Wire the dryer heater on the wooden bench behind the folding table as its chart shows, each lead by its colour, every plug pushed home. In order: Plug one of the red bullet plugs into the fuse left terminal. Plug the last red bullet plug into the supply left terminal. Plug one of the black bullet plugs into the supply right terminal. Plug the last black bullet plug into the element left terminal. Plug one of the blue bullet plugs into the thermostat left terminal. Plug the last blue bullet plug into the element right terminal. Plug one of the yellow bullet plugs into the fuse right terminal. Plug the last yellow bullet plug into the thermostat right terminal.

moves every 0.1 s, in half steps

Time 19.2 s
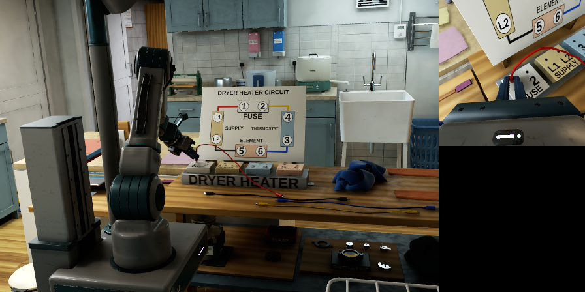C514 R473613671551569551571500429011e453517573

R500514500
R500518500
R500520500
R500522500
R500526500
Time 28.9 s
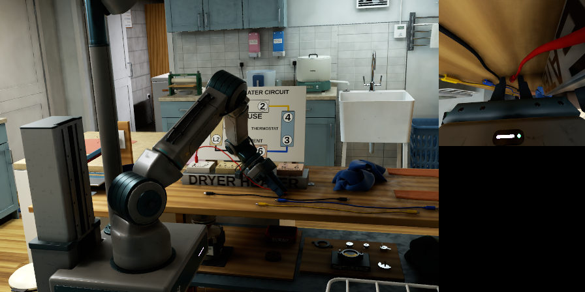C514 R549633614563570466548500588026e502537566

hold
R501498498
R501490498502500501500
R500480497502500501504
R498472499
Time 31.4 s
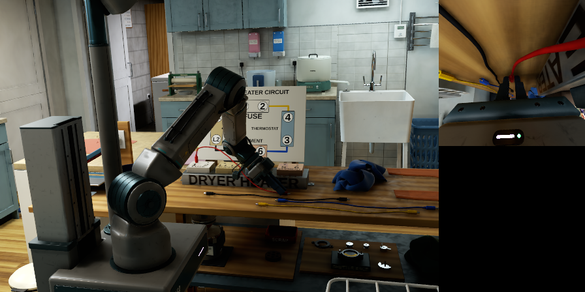C514 R549633616566570474536500593012e502534564

R501516498
R501510498
R501506498500500503494
R501506498500500503494
R501506498500500503494
hold
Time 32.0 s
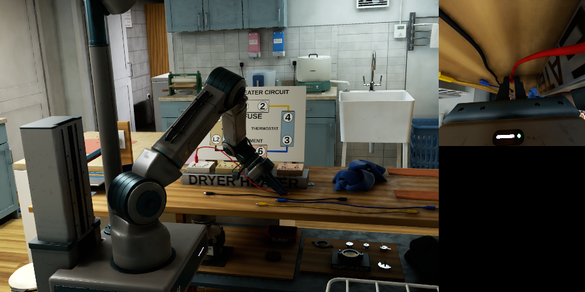C514 R549633616566570474536500593011e502535564

hold
R496488502
R492468507501502506500
R486440512507510518500
R482420514513516530500e504470458
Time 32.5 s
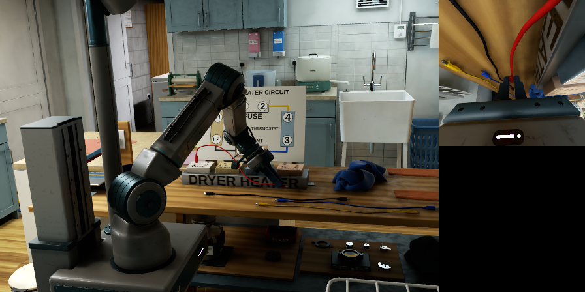C514 R547624618559577474541500591011e501531562

R478404519521524541500e511472448
R472396524527530551500
R459400537532534554500
R448414549536536552500
R432444564538536549500
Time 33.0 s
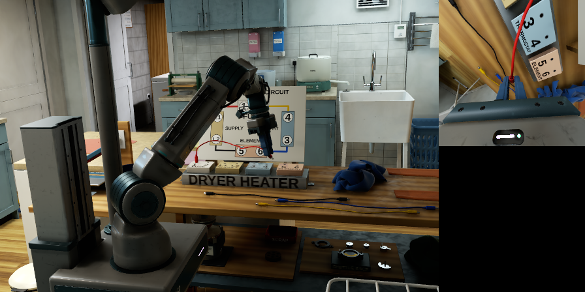C514 R538601626517597486563500578011e504527551

R419470574542534547500
R412490579546534542500
R412498579548536539500
R412502579551536539500e521502463
R413504582553536535500e522504461
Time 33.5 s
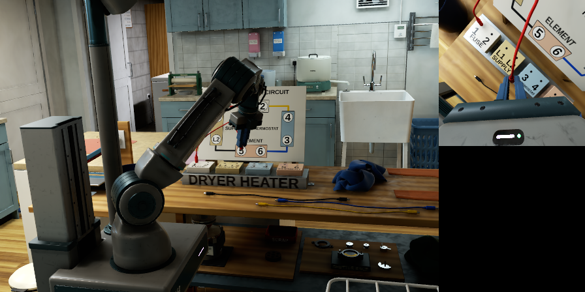C514 R514597648480592533586500551011e507527545

R418512578554536528500
R427520573552534524500
R450536555541528519500
R475548536529520512500
R488546519516510505500
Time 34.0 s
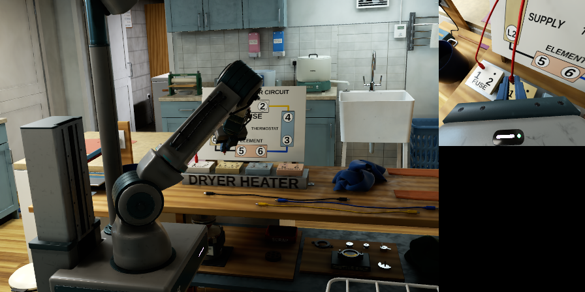C514 R501605663479570568596501528011e511529542

R494536508506504502500
R499524502
R500516500
R498510499
R498508499
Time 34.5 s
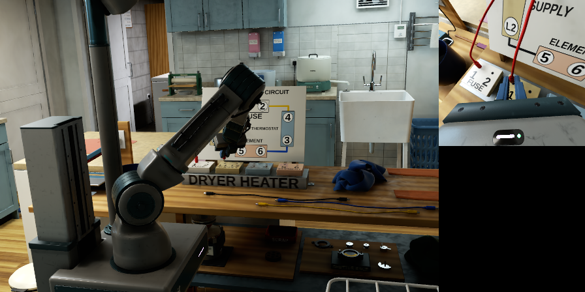C514 R500610664480569569596501528011e512532544

hold
hold
hold
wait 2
R502502497
R505504496
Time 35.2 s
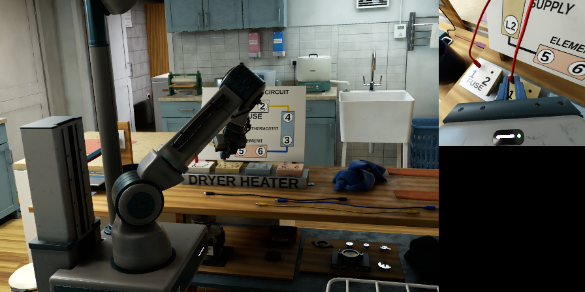C514 R501611664480569569596501528011e513532544

R504506498
R501508498
R500510500
R500512500
R500514500
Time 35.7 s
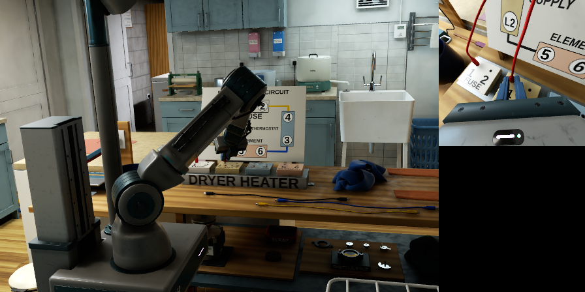C514 R501613664480569570596500528011e514533544

R500516500
R500520500
R500522500
R500526500
R500524500
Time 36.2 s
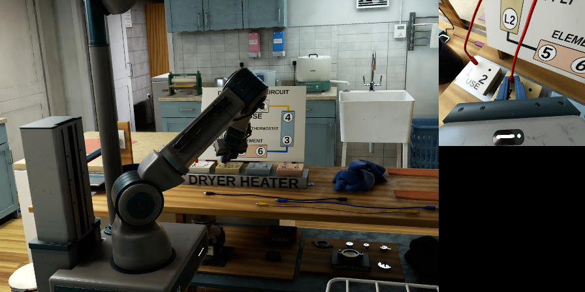C514 R501615664480568571596500528011e514535545

R501526498
R501530498
R500502503500500500500
R500500500496500499500
hold
